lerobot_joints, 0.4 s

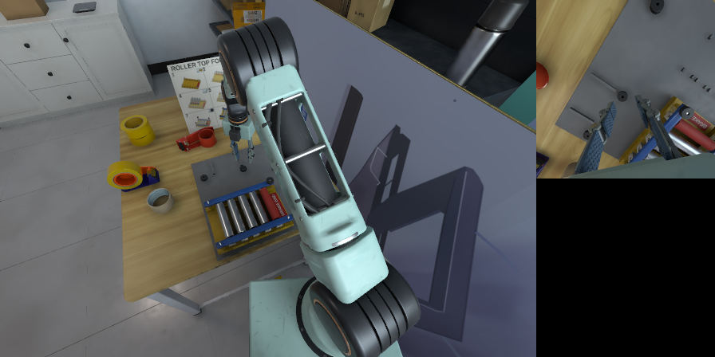R joints -26 51 -11 82 11 48 33, 578 194 95, 1 0 -100, -35 -94 0, 44. Torso joints 327. Camera -7 131 734, 59 -3 -80, -6 -100 0
{"j1.pos": -26.4, "j2.pos": 50.7, "j3.pos": -10.6, "j4.pos": 82.1, "j5.pos": 10.8, "j6.pos": 47.8, "j7.pos": 32.6, "grip.pos": 32, "t1.pos": 327.1}

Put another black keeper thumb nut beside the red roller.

{"j1.pos": -25.2, "j2.pos": 54.9, "j3.pos": -8.6, "j4.pos": 80.3, "j5.pos": 10.0, "j6.pos": 44.9, "j7.pos": 27.9, "grip.pos": 32, "t1.pos": 327.1}
